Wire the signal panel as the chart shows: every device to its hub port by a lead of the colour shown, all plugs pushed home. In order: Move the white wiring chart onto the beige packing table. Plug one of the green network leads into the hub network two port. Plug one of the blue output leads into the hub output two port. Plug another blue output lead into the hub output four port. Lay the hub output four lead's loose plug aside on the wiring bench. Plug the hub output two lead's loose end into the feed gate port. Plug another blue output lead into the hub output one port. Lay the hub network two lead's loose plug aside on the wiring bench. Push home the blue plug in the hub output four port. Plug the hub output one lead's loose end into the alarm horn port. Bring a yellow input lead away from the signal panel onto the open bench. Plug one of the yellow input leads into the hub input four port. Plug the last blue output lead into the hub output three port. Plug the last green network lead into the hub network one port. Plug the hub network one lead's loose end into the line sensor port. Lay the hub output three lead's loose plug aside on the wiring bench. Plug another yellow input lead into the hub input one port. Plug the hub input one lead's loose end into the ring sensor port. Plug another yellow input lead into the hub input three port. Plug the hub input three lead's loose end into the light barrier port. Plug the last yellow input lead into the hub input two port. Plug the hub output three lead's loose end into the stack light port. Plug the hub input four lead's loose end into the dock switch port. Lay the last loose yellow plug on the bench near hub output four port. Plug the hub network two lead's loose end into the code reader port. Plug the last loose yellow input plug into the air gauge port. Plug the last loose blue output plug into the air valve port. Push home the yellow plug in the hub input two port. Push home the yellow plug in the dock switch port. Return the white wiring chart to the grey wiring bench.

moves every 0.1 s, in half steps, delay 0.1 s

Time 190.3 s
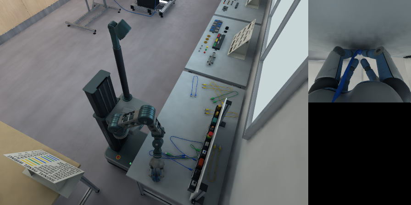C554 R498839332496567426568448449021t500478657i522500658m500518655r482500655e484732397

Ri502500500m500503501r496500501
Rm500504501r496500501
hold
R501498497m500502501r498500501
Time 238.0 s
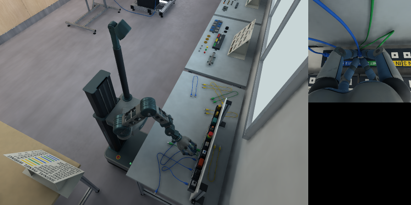C554 R567828375568562461574445539014t500480657i520500657m500513654r488500654e486727407

Rt500503499i495500498m500503502r497500502
hold
Ri495500498
R500500500
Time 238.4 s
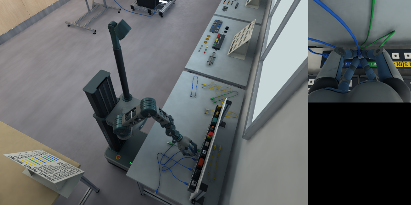C554 R567828375567563461574445539016t500480657i520500657m500514655r487500655e486727407

hold
R504502499500498500500t500507497i489500495m500495497r505500497
R508504497500494500500t500512494i482500491m500488493r511500493
R509502497500494500500t500513493i480500489m500486492r513500492
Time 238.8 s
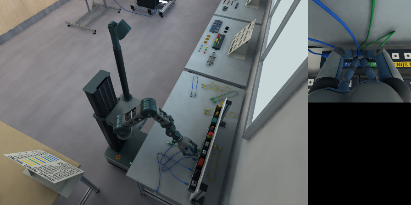C554 R567828375567563462574445539014t500480657i519500657m500513654r488500654e487727406

R509500495500496500500t500513494i480500489r511500494
Rt500513494i479500488m500489494r511500494
R502500499i478500488
hold
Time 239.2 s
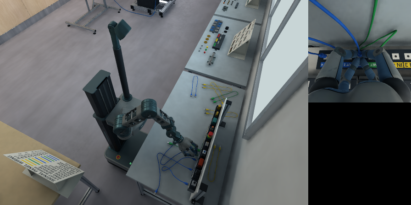C554 R569829374568563463573445541010t500481657i519500657m500510653r491500653e487727405

hold
R504500499i479500489m500490494
R506498498
R508498497
R507500496
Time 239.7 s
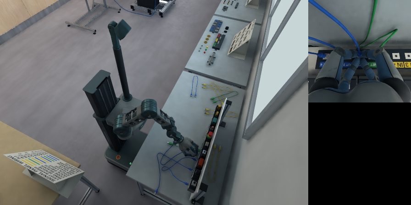C554 R570828374568563463573445541010t500481657i519500657m500510653r491500653e487727405

R508500493
R512496492
R515496489t500515493i475500486m500487492r514500492
R518494485t500518490i472500482m500483488r517500488
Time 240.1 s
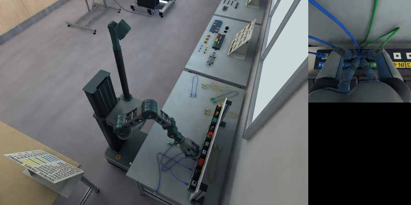C554 R571828373568564464573446541010t500481657i519500657m500510653r491500653e488728404

R520494485t500521489i468500479m500479486r521500486
R522494484t500523487i465500476m500476483r523500483
R516496486t500525484i461500471m500473479r527500478
R516496486t500527482i459500469m500472477r529500476
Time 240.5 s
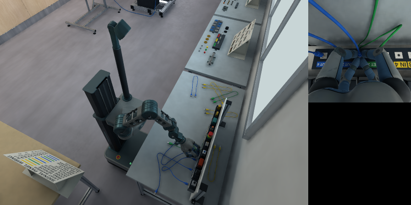C554 R572828373568564464573446541008t500482656i518500657m500509652r492500652e489728403

Rt500527483i460500469m500472478r528500477
Rt500527482i458500467m500471476r530500475
Rt500521487i466500477m500477483r524500482
R510498492t500508496i488500494m500492495r509500495
R505498496t500499500i501500500m500501500r499500500
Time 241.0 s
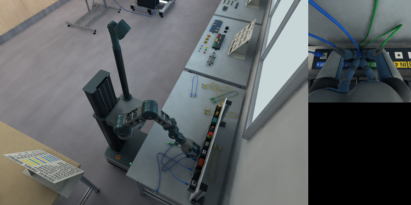C554 R572828373568564464573446541007t500482656i518500657m500509652r492500652e489728403

R503500497t500497500i503500500m500503500r497500500
R501500497t500496500i504500500m500505500r495500500
hold
R500500500t500498500m500503501
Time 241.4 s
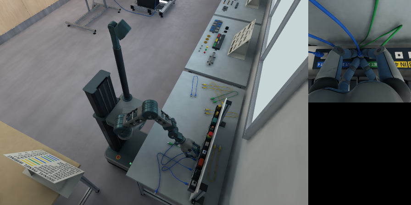C554 R572828373568563464573445541014t500478656i523500657m500511651r489500652e489728403

R498500501
R496500501t500500499
R491498503t500501500i501500499r498500501
R485498507r499500500
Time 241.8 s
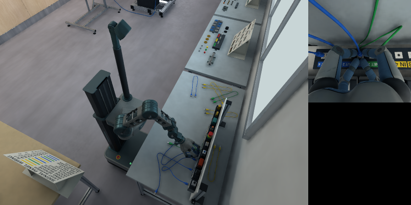C554 R571828373568563463573445541017t500477656i524500657m500513652r487500652e489728403

R478494509
R471488514t500499501i501500501m500504502r495500502
R464472518t500497501m500508504r492500504
R456460521i501500501m500509504r491500504e443470513
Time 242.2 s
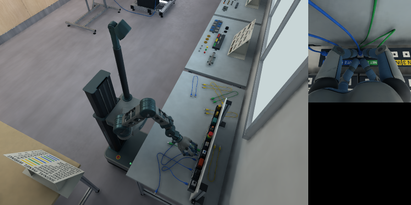C554 R566826375568563464573445541019t500477656i525500657m500515653r484500653e485725405

R442448528m500508503r493500503
R428444538501498502500t500499500i501500500m500506502r495500502
R422450545503494508500t500499500
R420464550506492511500r498500501
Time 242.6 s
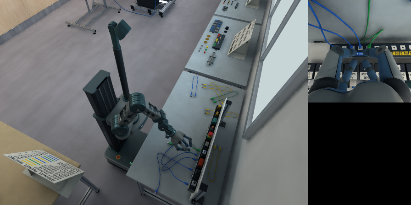C554 R553815382568564465573446542030t500475657i525500657m500524657r476500657e470717408

R416488553507490515500
R418512557508486516500e426486506
R429540553508484518500e451500512
R439560545508484516500e488508515
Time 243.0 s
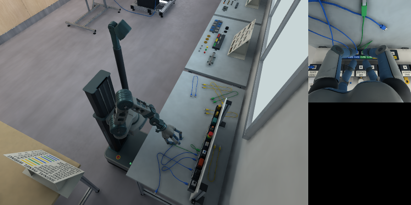C554 R535814394564572473574451546032t500474657i526500657m500525657r475500657e452711409

R460572532504488513500e526516515
R478572518503494509500
R492544507
R497514503
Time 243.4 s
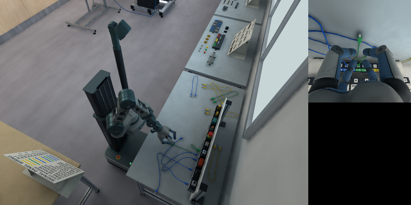C554 R528829400559578480575456550032t500474657i526500657m500525657r475500657e455714412

R498500501
R500500500
R502504499501500502500
R506516498502502506500
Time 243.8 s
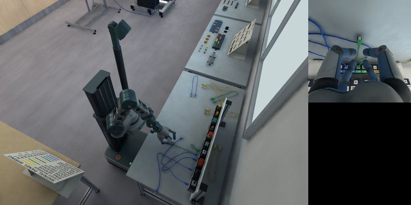C554 R527829400559578480575456550032t500474657i526500657m500525657r475500657e457715413

R511530496504502511500
R511536496504502513500
R507534496504502511500
R503528497
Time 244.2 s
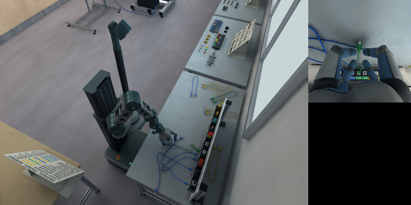C554 R529836400553583481579461547032t500474657i526500657m500525657r475500657e463717412

R501520497501502502500
R500514500
Rt500504500i495500500m500496500r505500500
R498504501i496500500
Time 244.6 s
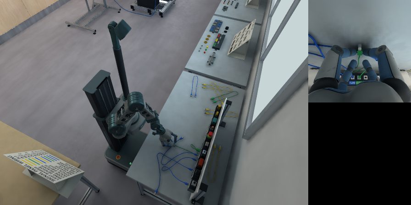C554 R529840399551584481580462546032t500475657i525500657m500525657r475500657e468719412

R496506501t500504500i496500500r505500500
Rt500504500i496500500m500496500r505500500
R496506501t500498501i501500501m500496501
hold
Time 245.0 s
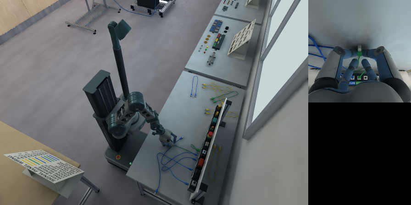C554 R529840399551584481580461546023t500479657i521500657m500521657r481500658e468720412

Rt500502500i497500499m500499499r503500499
Rt500505498i493500497m500495496r507500496
Rt500508497i489500495m500491494r511500494
R498504501i488500495
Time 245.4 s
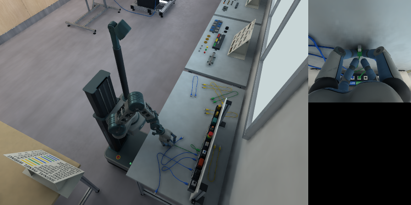C554 R529840399551584481580461546017t500480657i520500657m500516655r486500655e468720412

Ri489500495r505500497
Rm500497499
R498498501
R498490501
R506474506500504500500t500505498i491500496m500499500r501500500
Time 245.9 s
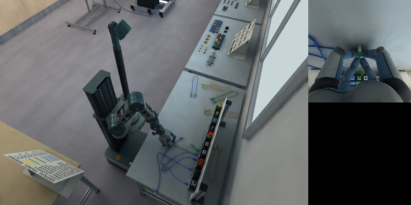C554 R529840400551584481580462546013t500480657i520500657m500512653r490500653e468720412

R513460515500510500500t500503499i495500498m500503501r497500502
R526446527500518500500t500502499i496500498
R537438534500524500500
R544446542500530500500t500504498i494500497m500499500e511492522
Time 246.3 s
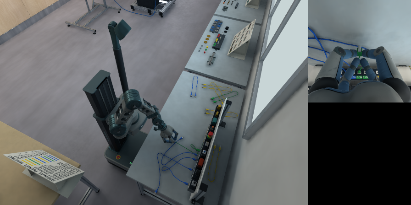C554 R532831403549584477584462538016t500480657i520500657m500515654r488500655e463716414

R547464547500536500500t500505498i492500497m500498499r502500499e545500527
R551478553500540500500t500506497i491500496m500497498r503500498e564508535
R553484558500540500500i490500496m500496498r504500498e574514545
R552488567498538501500t500507497i489500495m500496498r504500498e580520556
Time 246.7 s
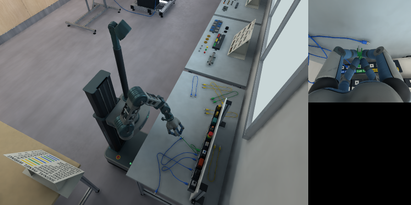C554 R542823413541584465591462515014t500480657i520500657m500513653r489500654e470716419

R554494573498538501500t500505498i491500496m500498500r502500499
R554498579498538501500t500506497i490500495m500498499r502500498
R549500583499538498500i489500495m500497499r503500498
R545504590499538498500i491500496m500498499r502500499
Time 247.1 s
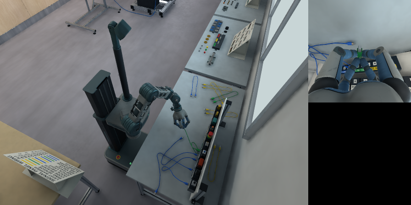C554 R553822429529584455592462488013t500480656i520500657m500512653r490500653e487721432

R543506597500538500500i490500495m500497498r503500498
R536508602500536500500
R526510603497536499500m500497499r503500499
R516514604497538499500
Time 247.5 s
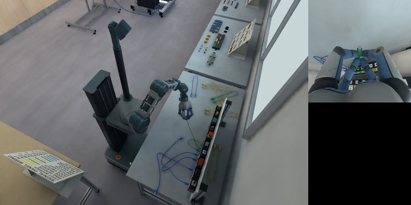C554 R561823450515584448585462463013t500480656i520500656m500512653r490500653e503731449

R507518605500536500500
R501520603500534500500
R491524600500530500500
R483530601499526498500
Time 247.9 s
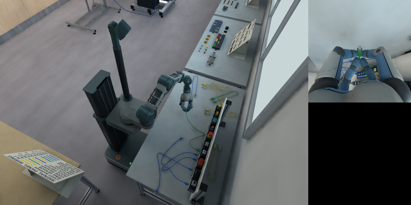C554 R562827472500584446572462442013t500480656i519500656m500512654r490500654e515741471

R475534597499522498500
R474532587500518500500
R475530571500514500500
R480524553500512500500
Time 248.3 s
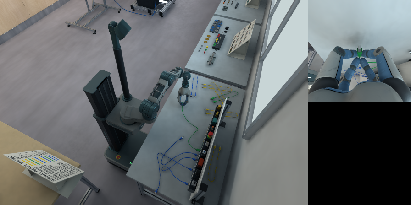C554 R556834492492584446562461431013t500480656i519500656m500512654r490500654e518750489

R485518537502508499500t500505498i491500496m500499499r501500499
R492518520t500503499i495500498m500503501r498500501
R497522505t500501500i497500499r497500501
R500516500i499500499m500500501r499500500
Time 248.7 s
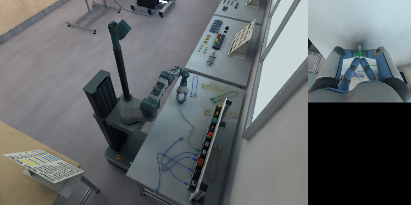C554 R554838499490584446558461428015t500480657i520500657m500514654r489500654e518755496

R500508500t500499500i501500500m500499500
R499500498t500497499i502500499m500501499r499500499
Rt500496499i503500499m500503499r497500499
R501498496r497500500
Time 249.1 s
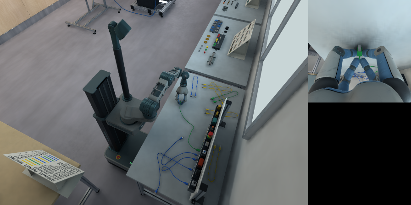C554 R554840499490584447558462428018t500477657i522500657m500514654r488500654e518757495

R499496496i502500500
R499494496t500500501m500505502r493500502
R499492498t500500501i501500501m500507503r491500503
R500482500t500499501i501500501m500507503r491500503
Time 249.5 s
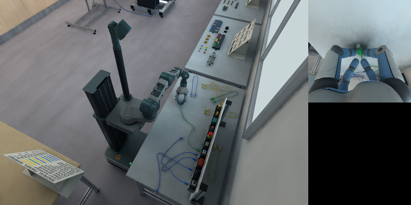C554 R553839498490584447558462428024t500475657i524500656m500518655r483500654e518756494

R500474500i501500501m500505502r494500502
R499480498m500504501r496500501
hold
R500498500
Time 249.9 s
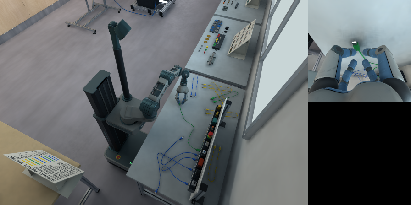C554 R554835498490584447558462428032t500474657i526500657m500525657r475500657e518753495

hold
hold
R502474480496494501500i499500500
R503446459494488502500t500504499i494500498m500495498r505500498
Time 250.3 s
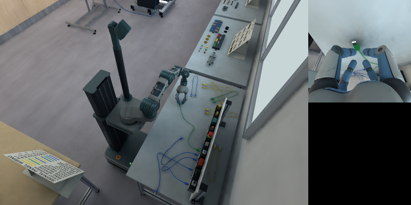C554 R554835497490584446559461429033t500474657i526500657m500526657r474500657e518753495

R505432439492484501500t500501500i499500500m500500501r499500500
R505434425492480501500t500504499i494500498m500494498r506500498e487426460
R506444411489474499500t500498501i502500501m500501501r498500501e477424442
R506454403489470497500e475440437
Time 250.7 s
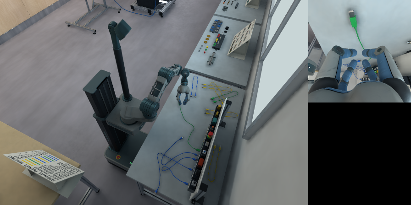C554 R555821484497581441568459439027t500477657i522500656m500523656r477500656e515739488

R505464399489470497500m500503501
R506472399489472497500
R506478397489474497500i501500500
R503484396489476499500
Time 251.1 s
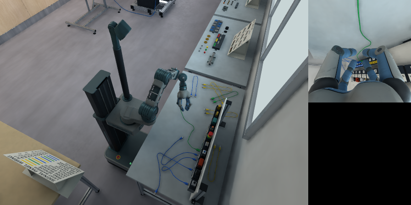C554 R557814462512576436578453459031t500475658i524500657m500525657r475500657e509728473

R501488394491476499500
R501490394491476499500
R499490395491476497500
R497494396491478497500
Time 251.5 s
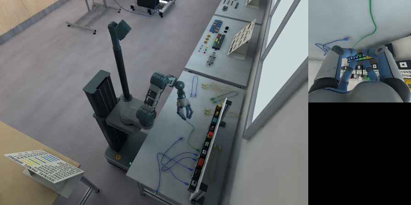C554 R558811439525571434583450477032t500475658i525500657m500525657r475500657e503721457

R495496396491478499500
R493496395493476498500
R489498396492476496500
R486500395492476494500e456490430
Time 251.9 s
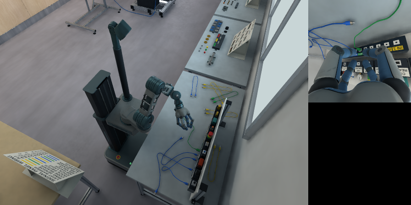C554 R557810417537567435585447495032t500475658i525500657m500525657r475500657e496716442

R484502396493474492500e449496428
R481502392493474492500e444496428
R480504395493472492500e448500433
R481506397491470491500e445506436
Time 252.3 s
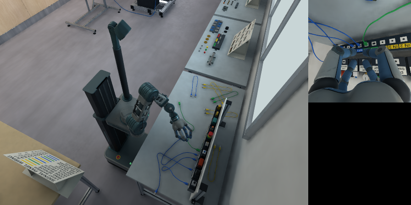C554 R554811394553561440581443514032t500475658i525500657m500525657r475500657e487715427

R481510397491470491500e449512437
R480516395492468490500e462516430
R489522398493468492500e472516421
R494528401493472492500e479518412
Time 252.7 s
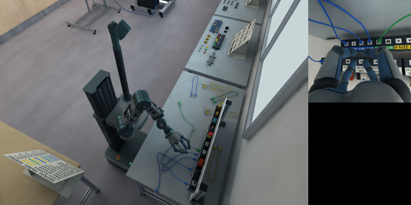C554 R550814373569553450572440535032t500475658i525500657m500525657r475500657e477717413

R502530405495478491500e493524408
R510534410497482491500e503528400
R514530428497486492500e505532412
R512524448498490494500
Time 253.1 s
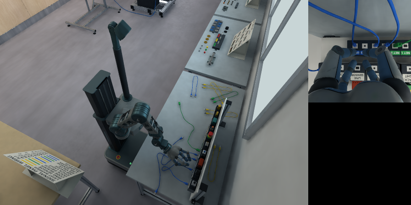C554 R551820353578547459562438548032t500475658i525500657m500525657r475500657e476722394

R511522471
R512524485
R509520495
R504514501
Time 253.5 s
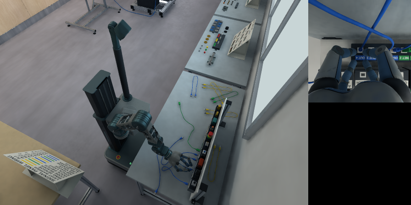C554 R553825348580545462560437550032t500475658i525500657m500525657r475500657e477728385

hold
R502502499
hold
hold
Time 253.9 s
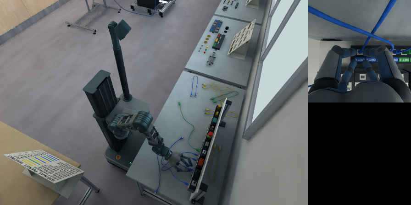C554 R554826348580546462559437550032t500475658i525500657m500525657r475500657e478729384

R508502497
R513504496
R517506494
R515504495
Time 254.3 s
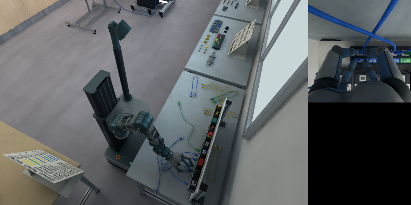C554 R556827347580546462559437550032t500475658i525500657m500525657r475500657e479730383

R509502497
hold
hold
Rt500506499i495500500m500496500r504500500
hold
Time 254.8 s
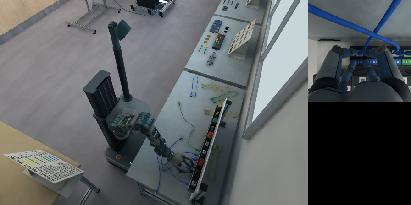C554 R557828347580546462559437550031t500475658i525500657m500525657r475500657e481731383

Rt500505500m500496500r504500500
Rt500499500i501500500m500496500r504500500
Rm500496500r504500500
Rt500501499i498500499m500499500r499500500
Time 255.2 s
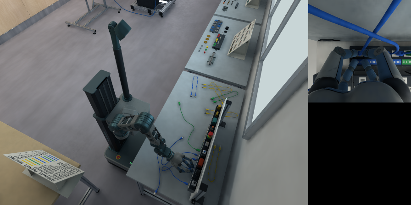C554 R557828347580546462560437550023t500479658i522500658m500521657r479500657e481731383

Rt500514494i480500490m500484491r516500491
Rt500524488i465500479m500470480r530500480
Rt500522488i467500479m500472481r529500481
Ri468500479m500480486r521500486
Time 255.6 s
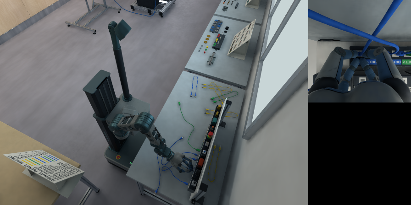C554 R557828347580546462560437550008t500482656i519500656m500509652r490500652e481731383

Rt500521488i467500479m500480486r521500486
R500500500i466500478m500479485r521500485
Rt500522487i466500477m500478484r522500484
Ri465500476m500478483r523500483
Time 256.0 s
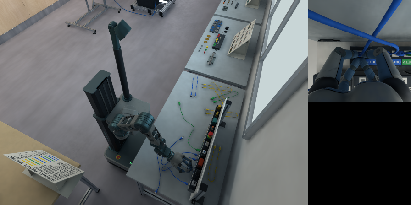C554 R557828347580546462560437550007t500482656i519500656m500508652r491500652e481731383

Rt500523486m500477483
Ri464500475m500476482r524500482
Rt500524485i463500474m500476481r525500481
Rt500525484i462500472m500475480r526500480
Rm500474479r527500479
R501500497i461500471
R507500496t500526484i460500470m500473478r528500478
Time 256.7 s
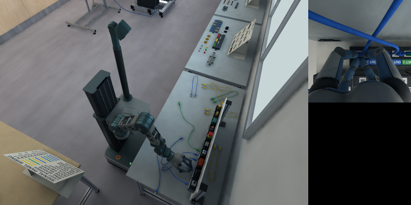C554 R557828347580546462560437550006t500483656i519500656m500508651r491500652e481731383

R513498494t500526483i459500469m500472477r528500477
R516496492t500527483i458500468m500471476r529500476
R520496489t500526483
R523496488
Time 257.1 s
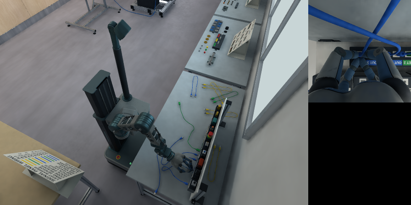C554 R558828346580547462560438550005t500484655i519500656m500508651r491500652e481731383

R525494487
R525494487
hold
hold
